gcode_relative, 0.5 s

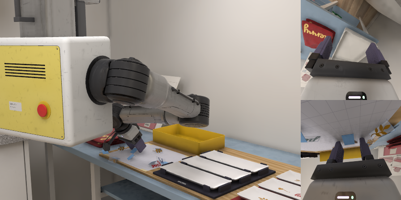R 471 35 33, 56 -19 -81, 31 95 0, 45. L 407 449 236, 0 0 -100, 0 100 0, 94. Base. Camera -752 -802 475, 83 53 -17, 53 -85 -1

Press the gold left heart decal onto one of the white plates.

T1 G91 G1 X-1.3 Y-6.1 Z14.1 A0.4 B1.0 C0.0 S36.9
